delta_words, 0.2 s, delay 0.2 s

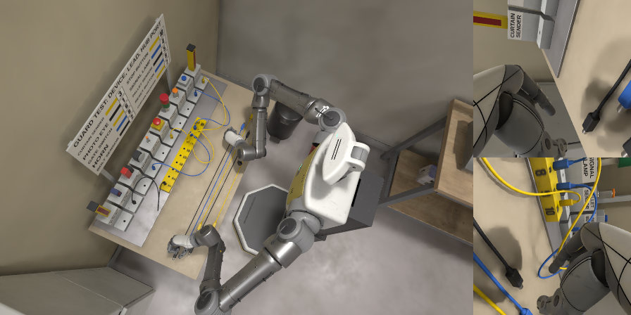R 140 1510 667, 29 71 65, -90 -4 44, 21, tips 14 24 134, 17 77 135, 7 47 80, -11 43 72. L -144 1510 28, -31 71 -63, 91 4 -40, 22, tips 14 -24 134, 16 -77 135, 7 -47 80, -11 -44 71. Base. Camera 1580, 10 94 33, 99 -10 0

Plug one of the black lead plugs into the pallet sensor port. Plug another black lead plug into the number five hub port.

R left 2 down 47 away 2 ccw 3 close 9t501506500i499493500m500500500r500500500 L down 48 near 1 tipaway 0 close 8t501495500i500507500m500500500r500500500 B500500500
